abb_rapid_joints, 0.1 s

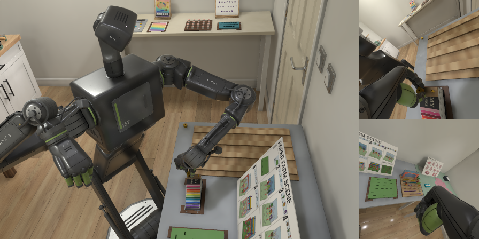R joints 120 86 -69 136 100 -100 51, 302 -308 420, 0 0 -100, 100 0 0, 0, tips 21 44 80, 18 46 124, 6 44 74, -10 40 66, -22 38 60. L joints 77 24 -107 111 104 -89 -116, 253 107 70, 0 0 -100, 92 -38 0, 11, tips 17 -34 124, 23 -57 125, 7 -63 126, -10 -43 56, -22 -41 51. Torso joints 470. Base. Camera 914 -488 1069, -59 51 -63, 69 72 -7
T_ROB_R: MoveAbsJ [120.2,85.8,-69.1,136.3,99.9,-100.1,51.3], vmax, fine, tool0;
T_ROB_R: g_MoveTo 0.0;
T_ROB_R: Set_thumb [21.2,44.0,80.2];
T_ROB_R: Set_index [17.6,45.5,123.7];
T_ROB_R: Set_middle [5.9,43.6,74.3];
T_ROB_R: Set_ring [-10.2,39.9,66.2];
T_ROB_R: Set_little [-22.2,38.3,60.2];
T_ROB_L: MoveAbsJ [76.8,24.5,-107.1,110.9,103.8,-89.4,-116.5], vmax, fine, tool0;
T_ROB_L: g_MoveTo 10.5;
T_ROB_L: Set_thumb [16.6,-34.5,123.9];
T_ROB_L: Set_index [23.2,-57.0,124.8];
T_ROB_L: Set_middle [6.6,-63.0,125.8];
T_ROB_L: Set_ring [-10.0,-42.6,56.0];
T_ROB_L: Set_little [-22.0,-41.3,51.4];
Set_torso [469.5];
Set_base [0.0,0.0,0.0];

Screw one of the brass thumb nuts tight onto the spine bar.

T_ROB_R: MoveAbsJ [120.2,85.8,-69.1,136.3,99.9,-100.1,51.2], vmax, fine, tool0;
T_ROB_R: Set_thumb [20.8,44.2,80.1];
T_ROB_R: Set_index [17.1,47.6,124.1];
T_ROB_R: Set_middle [5.7,43.9,74.4];
T_ROB_R: Set_ring [-10.3,40.1,66.7];
T_ROB_L: MoveAbsJ [79.4,16.1,-111.5,112.7,97.8,-96.6,-131.4], vmax, fine, tool0;
T_ROB_L: g_MoveTo 0.0;
T_ROB_L: Set_thumb [13.6,-48.5,118.9];
T_ROB_L: Set_index [22.1,-51.8,123.0];
T_ROB_L: Set_middle [6.2,-53.3,121.7];
T_ROB_L: Set_ring [-10.2,-42.3,56.2];
T_ROB_L: Set_little [-22.0,-42.3,50.4];
